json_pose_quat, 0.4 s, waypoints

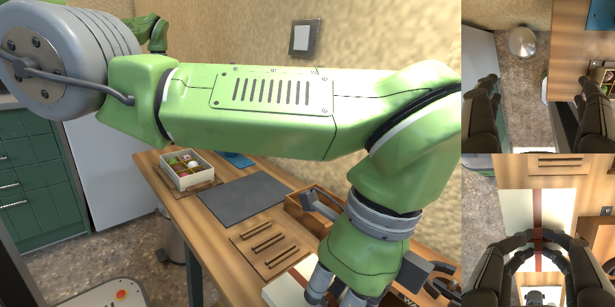R 386 -521 79, 1 0 -100, 100 0 1, 11, tips 18 -13 146, 18 13 146, -18 13 146, -18 -14 146. L 445 276 158, 0 0 -100, 0 -100 0, 126, tips 18 74 147, 18 -74 147, -18 -74 147, -18 74 147. Base. Camera 161 -583 388, 51 73 -45, 83 -56 3
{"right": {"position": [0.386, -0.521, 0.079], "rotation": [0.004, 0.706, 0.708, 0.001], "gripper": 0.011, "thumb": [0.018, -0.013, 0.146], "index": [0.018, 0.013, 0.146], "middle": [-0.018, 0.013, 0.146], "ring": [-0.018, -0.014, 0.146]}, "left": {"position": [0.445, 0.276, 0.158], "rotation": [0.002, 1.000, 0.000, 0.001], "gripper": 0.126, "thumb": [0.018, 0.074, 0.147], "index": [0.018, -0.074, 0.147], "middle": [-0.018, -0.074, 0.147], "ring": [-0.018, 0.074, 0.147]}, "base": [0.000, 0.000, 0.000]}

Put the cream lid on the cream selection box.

{"right": {"position": [0.408, -0.464, 0.144], "rotation": [0.000, 0.706, 0.708, 0.001], "gripper": 0.000, "thumb": [0.018, -0.003, 0.142], "index": [0.018, 0.000, 0.140], "middle": [-0.018, -0.002, 0.141], "ring": [-0.018, 0.000, 0.140]}, "left": {"rotation": [0.003, 1.000, 0.000, 0.001]}}
